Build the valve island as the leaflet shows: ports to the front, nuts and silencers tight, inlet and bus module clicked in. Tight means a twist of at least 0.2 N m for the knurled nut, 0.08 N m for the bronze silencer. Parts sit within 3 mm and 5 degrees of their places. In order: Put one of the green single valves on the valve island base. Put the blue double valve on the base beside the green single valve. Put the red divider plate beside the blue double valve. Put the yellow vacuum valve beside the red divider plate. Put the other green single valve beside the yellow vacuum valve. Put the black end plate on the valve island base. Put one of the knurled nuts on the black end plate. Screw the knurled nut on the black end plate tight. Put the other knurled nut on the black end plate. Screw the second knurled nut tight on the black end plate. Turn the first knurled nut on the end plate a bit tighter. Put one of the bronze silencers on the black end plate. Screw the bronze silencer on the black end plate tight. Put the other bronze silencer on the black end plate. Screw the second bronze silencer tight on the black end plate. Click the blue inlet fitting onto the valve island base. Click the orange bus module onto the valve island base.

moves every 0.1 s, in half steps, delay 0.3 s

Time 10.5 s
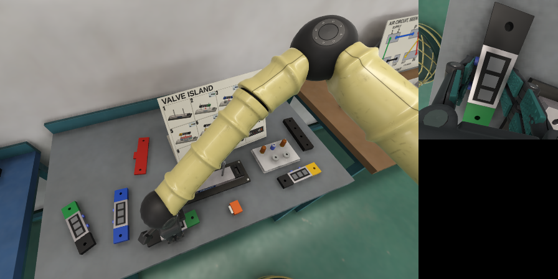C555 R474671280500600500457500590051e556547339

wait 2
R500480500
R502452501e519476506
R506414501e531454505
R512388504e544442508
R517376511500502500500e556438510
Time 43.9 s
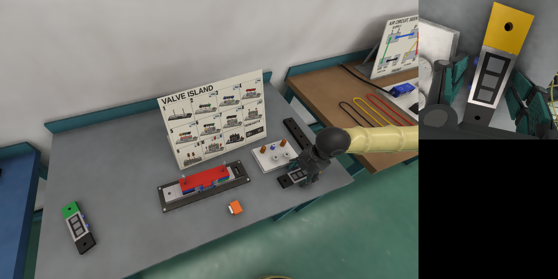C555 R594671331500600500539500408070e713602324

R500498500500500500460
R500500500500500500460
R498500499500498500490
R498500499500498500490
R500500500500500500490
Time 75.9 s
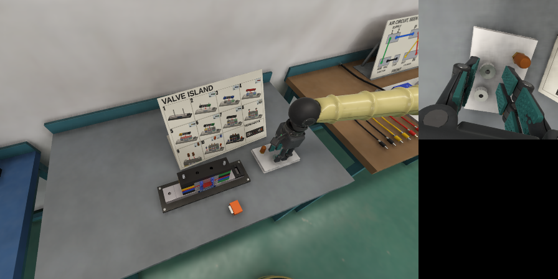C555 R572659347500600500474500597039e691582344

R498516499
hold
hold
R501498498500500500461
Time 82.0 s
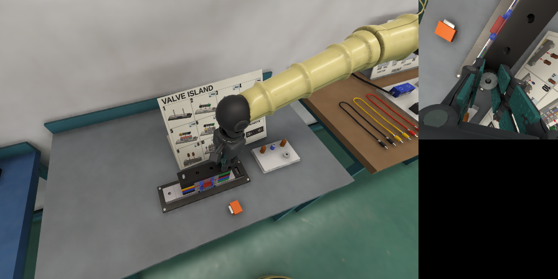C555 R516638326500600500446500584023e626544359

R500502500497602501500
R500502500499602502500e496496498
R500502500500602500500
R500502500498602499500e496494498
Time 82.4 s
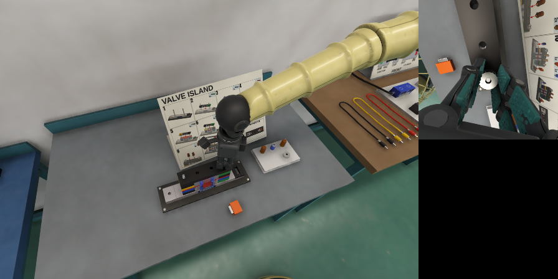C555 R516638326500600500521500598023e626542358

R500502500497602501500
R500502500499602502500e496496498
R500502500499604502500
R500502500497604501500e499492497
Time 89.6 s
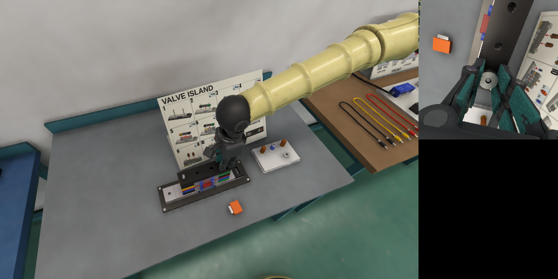C555 R516638326500600500472500596023e626543358

R500498500497602501500
R500498500497602501500e499492497
R500498500499602502500
R500498500499602502500e497492496
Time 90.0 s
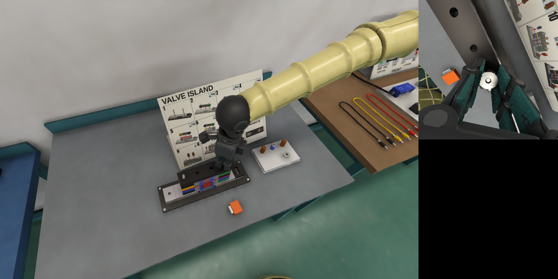C555 R516638326500600500547499588023e626541358

R500498500497604501500
R500498500497604501500e499494497
R498498499500602500500
R498498499500602500500e495492497
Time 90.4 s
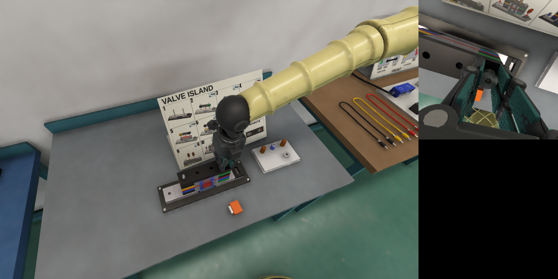C555 R516638326500600500595500530023e625539357

R498498499499602502500
R500498500499602502500e497492496
R500498500499586502500
R500498500500548500500
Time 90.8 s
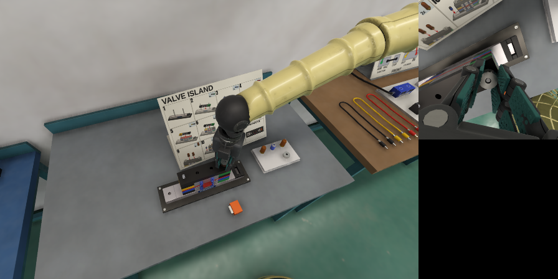C555 R516639326500600500589500455022e624537357

hold
R498498499
hold
R498498499500500500510
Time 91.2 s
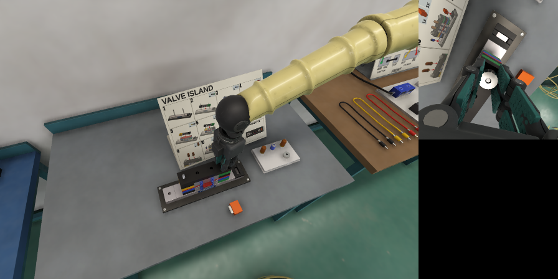C555 R516639326500600500557500418022e624535356

hold
hold
hold
R501500498500484500500
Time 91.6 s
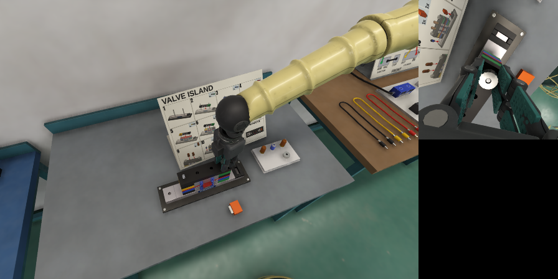C555 R516639326500600500556500417032e624535356

R501500498500444500500e507510504
R500500500500412500500
R500500500500400500500e504516505
R501500498503400499500
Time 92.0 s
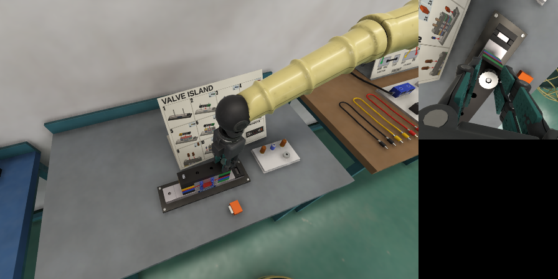C555 R516638326500600500565500424033e624535356

R501500498503400499500e503512504
R498498499500398500500
R498498499500398500500e503514504
R498498499502400501500
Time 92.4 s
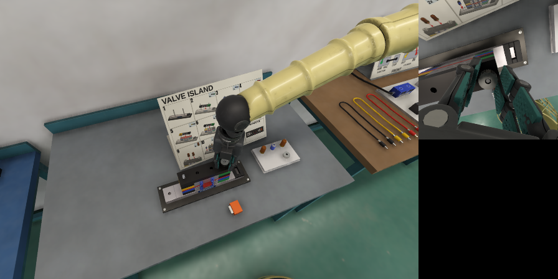C555 R516639326500600500599500488033e625538357

R501500498503400499500e503510504
R501500498501398498500
R501500498500398500500e504510502
R500500500502400501500
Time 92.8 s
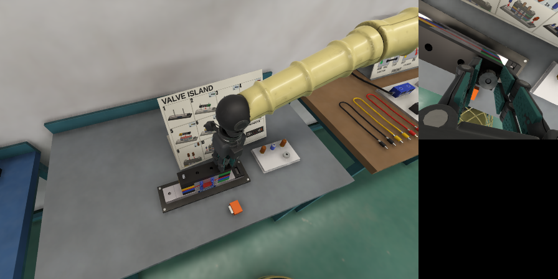C555 R516638326500600500580500560033e626540357

R500500500502400501500e505512503
R499498497501400498500
R499500497501400498500e503510504
R498498499502398501500
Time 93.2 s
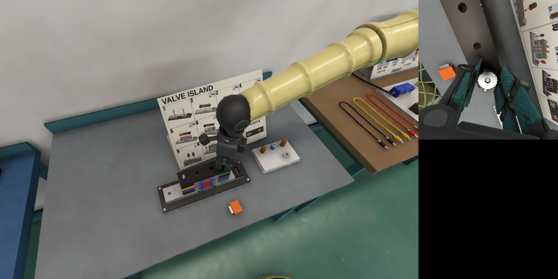C555 R516638327500600500516500599033e626542358

R500500500502398501500e504508502
R501500498503400499500
R501500498501400498500e499508502
R498498499500398500500
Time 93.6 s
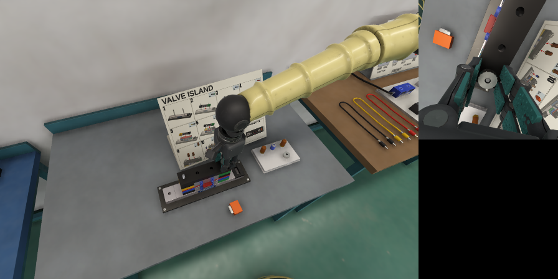C555 R516638326500600500443500582033e627544358

R500498500500398500500e504510502
R500498500502400501500
R499500497502400501500e504508502
R499500497503400499500
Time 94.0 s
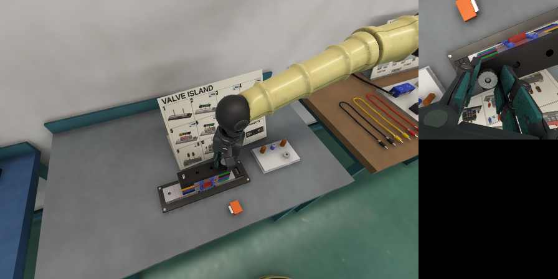C555 R516638326500600500402500520033e627545359

R501500498501400498500e501508503
R500498500500398500500
R500500500500398500500e504508502
R500500500502400501500
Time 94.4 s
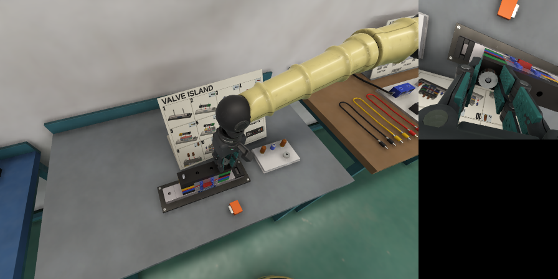C555 R516638326500600500415500447033e627546359

R498500499503400499500e504504502
R499498497503414499500
R499498497500446500500
R500498500500474500468
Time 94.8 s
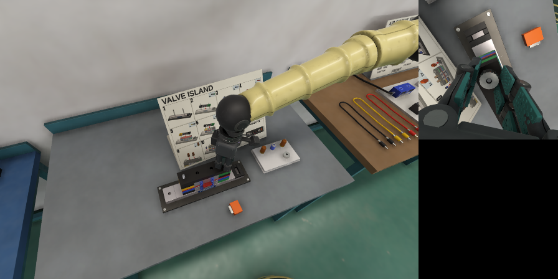C555 R516639327500600500475500403033e628548359

R500500500
hold
R500500500500500500500
R500500500500520500500e502504501
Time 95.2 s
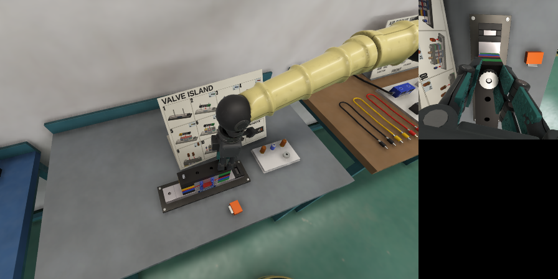C555 R516638326500600500511500401024e628548359

R500500500500560500500
R500500500498592499500e500498500
R500500500497602501500
R500500500499604502500e503496499
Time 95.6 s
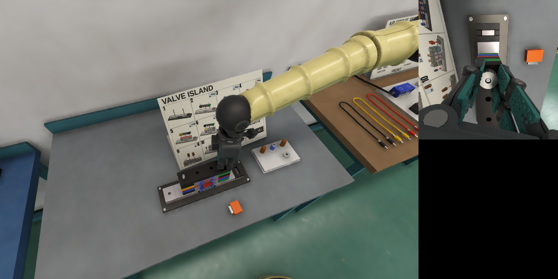C555 R516638326500600500500500400022e628548360

R500500500499604502500
R499500502497602501500e503496499
R499500502497602501500
R500500500499604502500e498500499
